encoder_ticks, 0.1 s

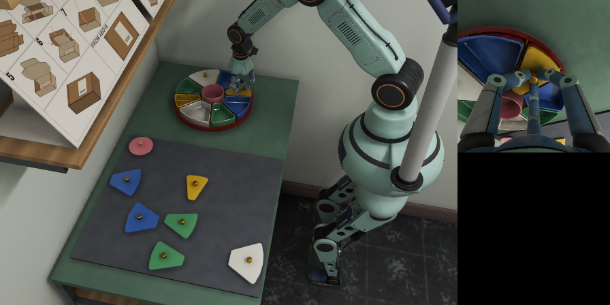R joints 21 42 96 2 38 -148, 487 -197 65, 0 -1 -100, -57 82 0, 12, tips 0 -14 146, 12 7 146, -13 8 146. Torso joints 308. Base. Camera 265 1047 1177, 14 -63 -77, -98 -21 0
2289,2521,3140,2074,2476,366,12,0,-14,146,12,7,146,-13,8,146,308,0,0,2048

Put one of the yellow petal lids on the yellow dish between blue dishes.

2289,2523,3140,2074,2475,366,20,0,-18,146,15,8,146,-15,9,146,308,0,0,2048
